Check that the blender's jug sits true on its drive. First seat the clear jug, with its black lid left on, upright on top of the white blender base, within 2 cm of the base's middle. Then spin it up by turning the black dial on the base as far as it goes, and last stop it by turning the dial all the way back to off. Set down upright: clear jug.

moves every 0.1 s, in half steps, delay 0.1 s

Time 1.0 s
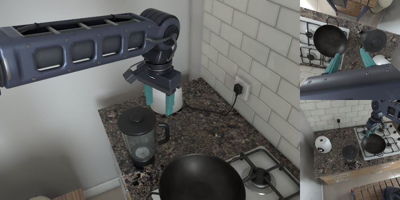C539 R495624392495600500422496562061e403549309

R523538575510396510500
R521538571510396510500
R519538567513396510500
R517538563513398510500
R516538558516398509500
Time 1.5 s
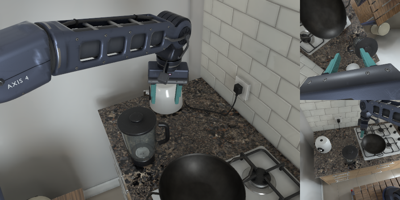C539 R499632407488599500401488494061e418551320

R513538552516398509500
R510538550517398511500
R508538546518398509500
R504538541520400510500
R503538535522402511500
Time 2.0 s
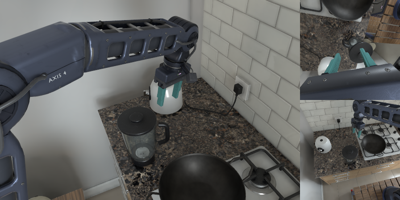C539 R502640417481598499431486429061e429554328

R501538531522406511500
R499538527521414509500
R497542523520426507500
R494546521516440505500
R493546515512456504500
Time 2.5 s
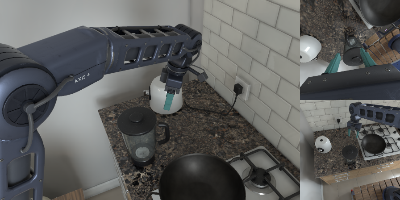C539 R502648424475597500486496401061e438557332

R491542508508474503500
R494530505
hold
R496508502500498500500
hold
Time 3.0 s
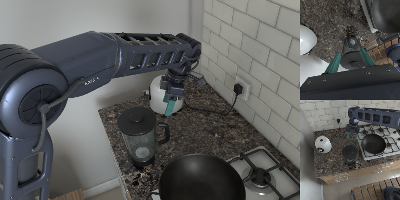C539 R501655425473596500501500400061e442558333

hold
R500500500
R500502500
R494514501
R487530500
R480552500
R477568500500498500500
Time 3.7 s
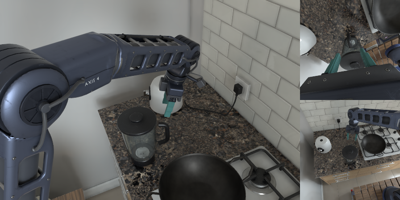C539 R500657425473596500502500400061e442559334

R474582501
R473588499
R474584498
R478578499
R483566499
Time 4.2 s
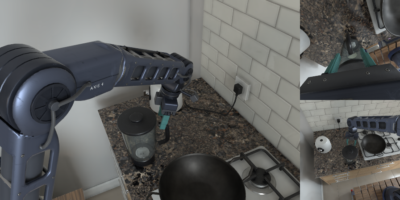C539 R495673425473596499502500400061e444560336

R486554499
R488540499
R490530500
R494518501
hold
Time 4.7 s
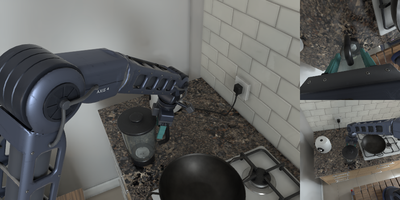C539 R492684425473596499502500400061e447562338

hold
hold
R498500499500500500460
R500500500500500500460
R500500500500500500460
R500500500500500500460
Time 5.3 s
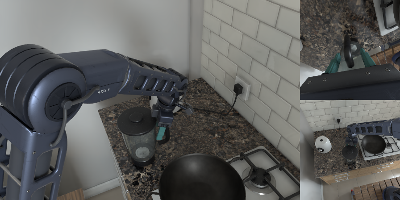C539 R492685425473596499502500400051e447562338

R498500499500500500471
hold
hold
hold
hold
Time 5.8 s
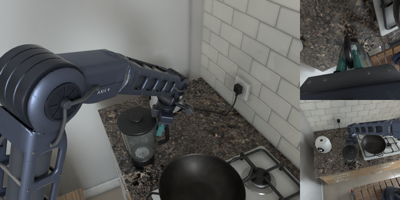C539 R492685425473596500502500400018e447562338

R499488502
R500468503
R503438510500502500500
R507408518500506503500
R516382532500516503500
R524370548500530503500
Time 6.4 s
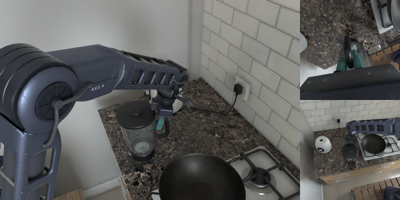C539 R492676427475597500501500400018e444560337

R528374559500544503500
R530386566500556503500
R529402567500564503500
R527414573500568503500
R524424581500568503500e499508532
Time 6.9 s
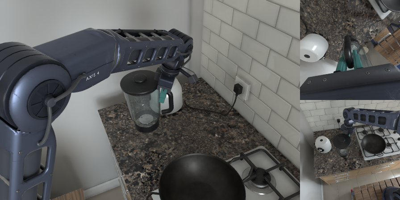C539 R498653439476597509466500406018e442559337

R523432588502568504500
R518440595503568502500
R517448596503568502500
R513456598503568502500
R509462600502566504500
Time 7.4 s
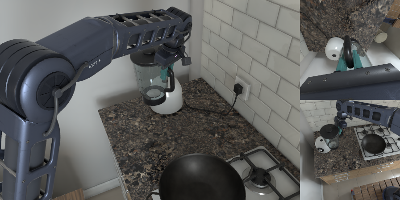C539 R503641457484597519425501433018e442561344

R506470598503566502500
R500476593503562502500
R499482584503558502500
R498488579503550502500
R499494574504544501500
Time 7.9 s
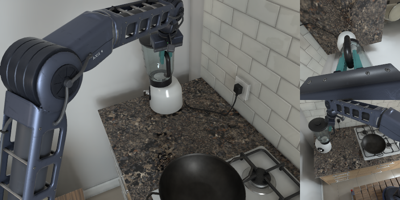C539 R504636476494597524404500473018e442565355

R501502571504534501500
R504508558504524501500
R506514542503514502500
R505512524
R503506512504502501500
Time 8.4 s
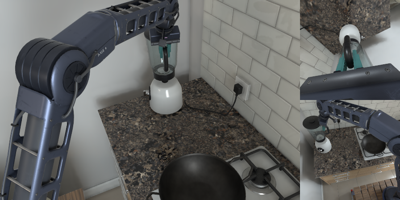C539 R505638488498597525400500494018e443570365

hold
R499494502
R500494500507500500500
hold
hold
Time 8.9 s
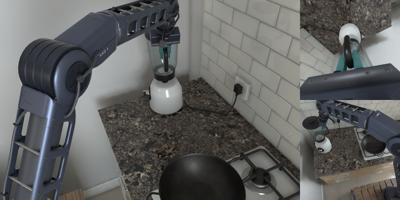C539 R505640489498597526400500494018e443571366

hold
R498500499
R498508499506500499500
R498518499
R498522499507500500500
R499524502
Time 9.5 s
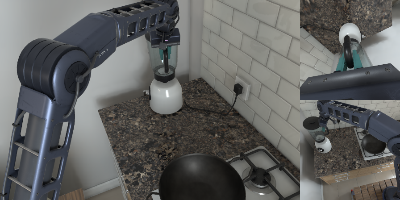C539 R505641489499596527400500494018e443571365

R499524502
R499520502
R500516500
R500510500
R500506500
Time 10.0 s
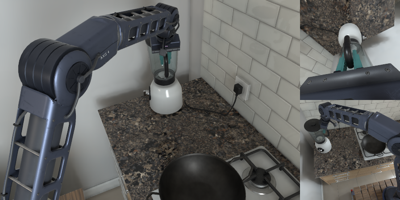C539 R505647489499596528400500494018e444571366

hold
hold
R500494500
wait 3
R500500500500500500540
R500500500500500500540
R500500500500500500540
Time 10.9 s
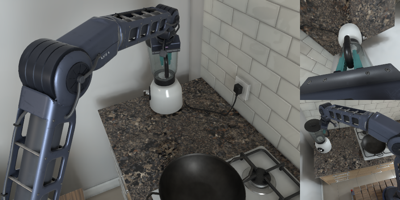C539 R505648489498596528400500494018e444571366

R500500500502500501540
R500500500502500501540
hold
R500500497
R499502482500500497500
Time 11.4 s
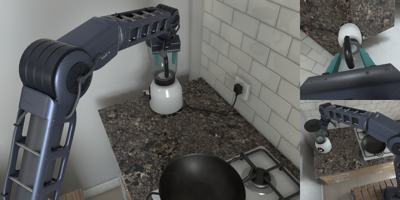C539 R505648489498596528400500494058e444571366

R497504458
R487508425
R474512399
R443524404499492492500
R412542428497482480500
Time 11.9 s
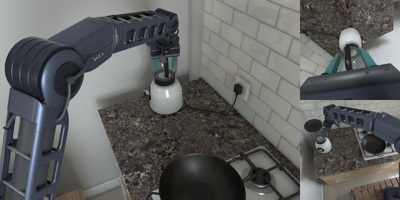C539 R503649479499596528400501494061e440566358

R393558469495466464500
R395564503492452448500
R405562528487444438500
R417558543482440434500
R427554550477440432500
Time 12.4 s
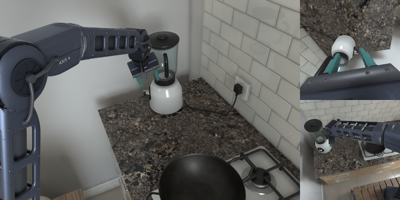C539 R485660473518595526408525471061e427559350

R435554556471440433500
R440554560465442433500
R446556562462446434500
R450554560457448434500
R455554559451452435500
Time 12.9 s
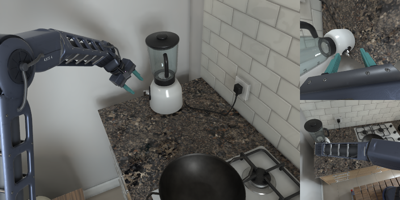C539 R471671484550584521447549431061e416563363

R461552558447454437500
R468552556444458438500e443564608
R474550553440462440500
R481548548436466439500
R487544543432470441500
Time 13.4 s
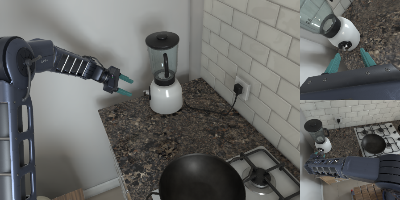C539 R464682495577563514493530405061e406574384

R494542538431476442500
R500540533428480445500
R505538529427486447500
R509534524429490451500
R515530519433494456500
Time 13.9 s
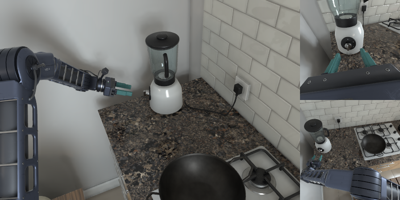C539 R463691503594534505512479403061e398591404

R518528513441498462500
R526526509450500470500
R530522507464502478500
R532516504477502485500
R524512501
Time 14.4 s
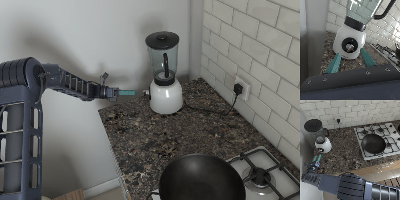C539 R467696506600510498504440420061e394606416

R514506501
hold
hold
hold
R508500499
R517500498
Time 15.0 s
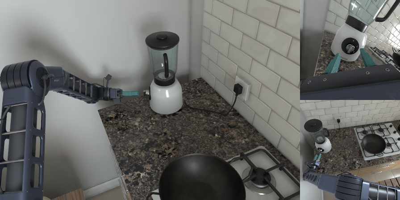C539 R470698506600506497501436423061e394609418

R528500499
R537500501499498502500
R543502500
R541502499
R536502499
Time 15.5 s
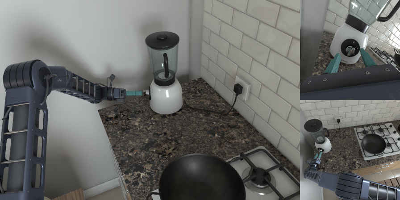C539 R476698506600506498502436423061e397609418

R530502500
R523500500
R518500499
hold
hold
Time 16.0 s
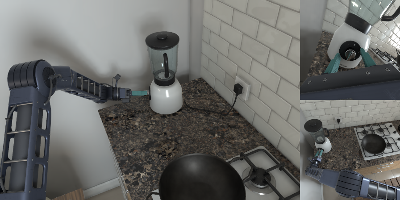C539 R482698506600506498503436423061e400609418

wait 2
R500500500501500498460
R500500500501500498460
R500500500500500500460
hold
R500498500500500500460
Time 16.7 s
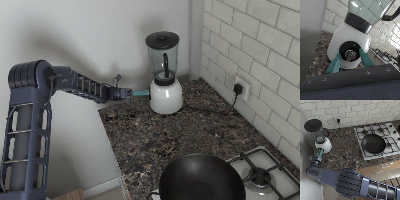C539 R482699506600506498502436423045e400610418

R502500501500500500490
R502500501503500500490
R502500501510500500490
R502500501526502499500
R502500501546502500500
R502500501567504498500
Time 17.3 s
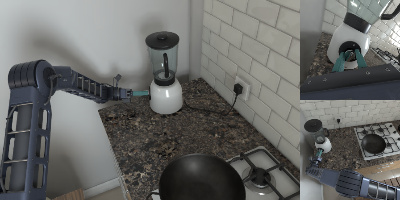C539 R482698506600506498502440420033e400610418

R502500501588506499500
R502500501604506499500
R500500500614506499500
R500500500620508498500
R500500500620508498500
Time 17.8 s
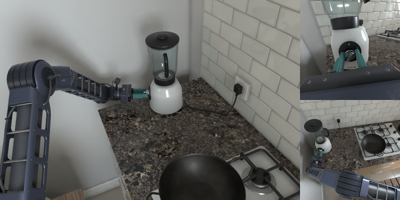C539 R482698506600506498498495400033e399610418

R500500500620508498500
R500500500620508498500
R500500500620508498500
R500500500618506500500
R500500500610506498500
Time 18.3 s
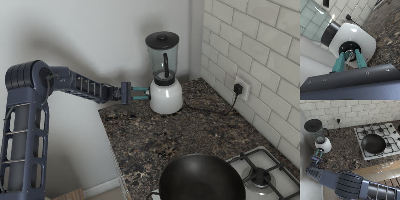C539 R482698506600506498494571430033e397610419

R500500500596506500500
R500500500574504499500
R500500500553502500500
R500500500533502500500
hold
